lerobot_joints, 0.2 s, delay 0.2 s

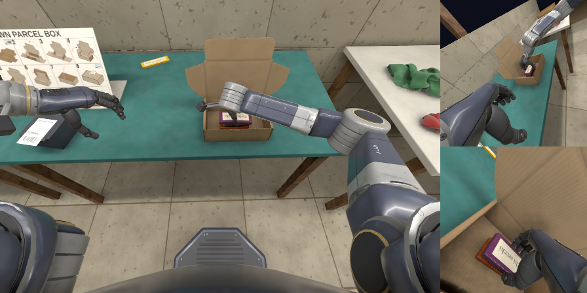R joints 17 70 -88 82 31 -81 62, 579 -60 834, 3 -21 -98, 100 3 2, 53, tips 16 12 124, 21 80 125, 4 80 125, -12 76 122, -27 76 109. L joints 91 73 -67 108 108 -78 -29, 400 299 1002, 6 -19 -98, -70 69 -18, 67, tips 15 -6 124, 21 -87 126, 4 -88 125, -13 -88 122, -28 -89 109. Torso joints 521. Base. Head 0 58. Camera 103 1 1368, 53 0 -85, 0 -100 0
{"right_j1.pos": 17.4, "right_j2.pos": 70.0, "right_j3.pos": -88.3, "right_j4.pos": 81.5, "right_j5.pos": 30.6, "right_j6.pos": -81.0, "right_j7.pos": 61.9, "right_grip.pos": 55, "right_thumb_x.pos": 15.6, "right_thumb_y.pos": 12.3, "right_thumb_z.pos": 124.3, "right_index_x.pos": 21.3, "right_index_y.pos": 79.9, "right_index_z.pos": 125.4, "right_middle_x.pos": 4.3, "right_middle_y.pos": 80.1, "right_middle_z.pos": 125.0, "right_ring_x.pos": -11.9, "right_ring_y.pos": 75.6, "right_ring_z.pos": 122.0, "right_little_x.pos": -27.2, "right_little_y.pos": 76.2, "right_little_z.pos": 109.1, "left_j1.pos": 91.2, "left_j2.pos": 73.4, "left_j3.pos": -67.0, "left_j4.pos": 107.8, "left_j5.pos": 108.3, "left_j6.pos": -77.8, "left_j7.pos": -29.0, "left_grip.pos": 70, "left_thumb_x.pos": 14.8, "left_thumb_y.pos": -5.8, "left_thumb_z.pos": 124.3, "left_index_x.pos": 20.9, "left_index_y.pos": -87.5, "left_index_z.pos": 125.9, "left_middle_x.pos": 3.9, "left_middle_y.pos": -88.0, "left_middle_z.pos": 125.0, "left_ring_x.pos": -12.6, "left_ring_y.pos": -88.5, "left_ring_z.pos": 121.9, "left_little_x.pos": -28.0, "left_little_y.pos": -89.3, "left_little_z.pos": 109.2, "t1.pos": 521.2, "forward.pos": 0.0, "left.pos": 0.0, "turn_left.pos": 0.0, "pan.pos": 0.0, "tilt.pos": 57.9}

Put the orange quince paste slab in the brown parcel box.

{"right_j1.pos": 17.4, "right_j2.pos": 68.4, "right_j3.pos": -89.3, "right_j4.pos": 80.4, "right_j5.pos": 29.0, "right_j6.pos": -79.3, "right_j7.pos": 62.5, "right_grip.pos": 41, "right_thumb_x.pos": 15.6, "right_thumb_y.pos": 14.8, "right_thumb_z.pos": 124.3, "right_index_x.pos": 21.3, "right_index_y.pos": 78.9, "right_index_z.pos": 125.4, "right_middle_x.pos": 4.3, "right_middle_y.pos": 79.6, "right_middle_z.pos": 125.1, "right_ring_x.pos": -12.4, "right_ring_y.pos": 74.9, "right_ring_z.pos": 122.0, "right_little_x.pos": -27.3, "right_little_y.pos": 76.4, "right_little_z.pos": 109.1, "left_j1.pos": 91.2, "left_j2.pos": 73.4, "left_j3.pos": -67.0, "left_j4.pos": 107.7, "left_j5.pos": 108.3, "left_j6.pos": -77.8, "left_j7.pos": -29.0, "left_grip.pos": 70, "left_thumb_x.pos": 15.0, "left_thumb_y.pos": -5.3, "left_thumb_z.pos": 124.3, "left_index_x.pos": 20.8, "left_index_y.pos": -87.8, "left_index_z.pos": 125.9, "left_middle_x.pos": 3.9, "left_middle_y.pos": -88.0, "left_middle_z.pos": 124.9, "left_ring_x.pos": -12.5, "left_ring_y.pos": -88.8, "left_ring_z.pos": 121.9, "left_little_x.pos": -27.9, "left_little_y.pos": -89.6, "left_little_z.pos": 109.4, "t1.pos": 521.0, "forward.pos": 0.0, "left.pos": -0.1, "turn_left.pos": 0.0, "pan.pos": -0.1, "tilt.pos": 57.9}
